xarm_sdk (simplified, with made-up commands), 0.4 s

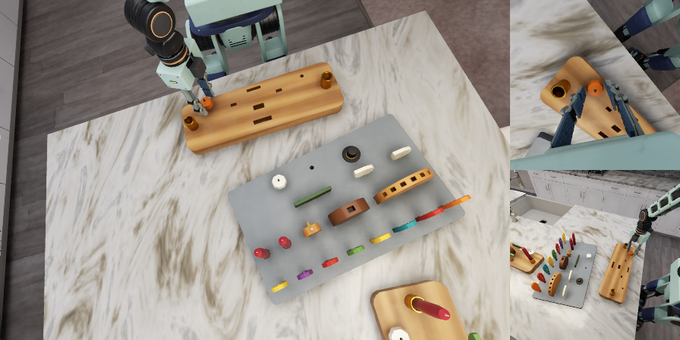R 356 -105 68, -1 0 -100, -90 43 1, 46. Camera 811 76 700, -33 -11 -94, 16 97 -17
arm.set_servo_cartesian([355.6, -104.7, 68.1, 179.6, 0.1, -115.4])
arm.set_gripper_position(286)

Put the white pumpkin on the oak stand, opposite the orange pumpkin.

arm.set_servo_cartesian([394.0, -82.0, 121.8, 180.1, 0.1, -109.5])
